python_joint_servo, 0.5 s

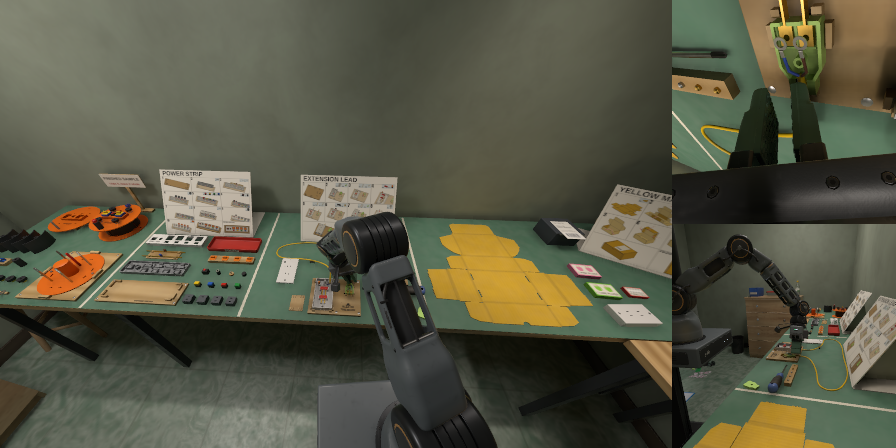R joints -18 48 93 -28 53 43, 525 75 42, -5 -40 -91, 10 91 -41, 14. Torso joints 508. Base. Camera 24 162 745, 75 -4 -66, -6 -100 0
arm.servo_j([-0.307, 0.845, 1.619, -0.484, 0.920, 0.758])
arm.gripper.move(0.014)
torso.move(0.508)
base.move(0.000, 0.000, 0.000)

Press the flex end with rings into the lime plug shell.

arm.servo_j([-0.342, 0.868, 1.606, -0.570, 0.996, 0.847])
